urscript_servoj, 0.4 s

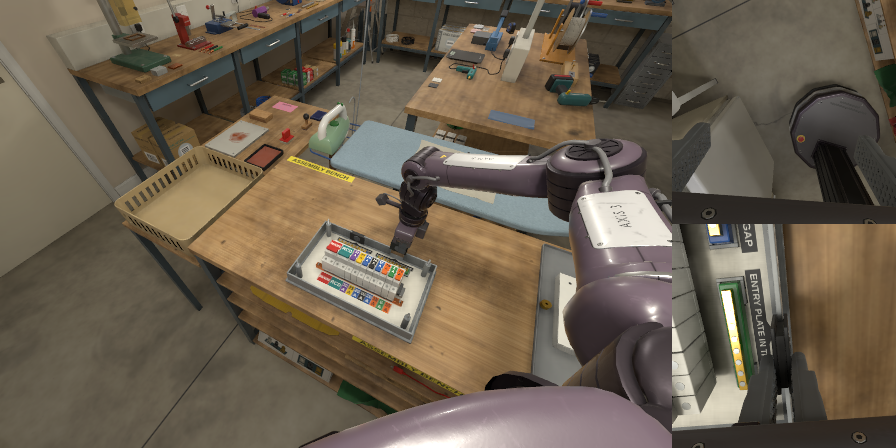R joints 82 49 -113 69 -61 5 -109, 523 -382 929, -1 0 -100, 66 -75 0, 10. L joints 4 127 -7 117 -69 32 132, 367 430 1220, 0 0 -100, 22 -98 0, 110. Torso joints 888. Base. Head -21 49. Camera 128 -28 1596, 62 -23 -75, -35 -94 0
servoj([1.4248, 0.8574, -1.9654, 1.2026, -1.0695, 0.0827, -1.9017]) # right
rq_move(232) # right
servoj([0.0740, 2.2233, -0.1293, 2.0445, -1.2060, 0.5540, 2.3004]) # left
rq_move(0) # left
set_torso([0.888])
set_base([0.000, 0.000, 0.0000])
set_head([-0.3594, 0.8505])

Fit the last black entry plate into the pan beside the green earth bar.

servoj([1.4211, 0.8596, -1.9650, 1.2051, -1.0621, 0.0813, -1.9019]) # right
rq_move(255) # right
set_base([0.000, 0.000, 0.0005])
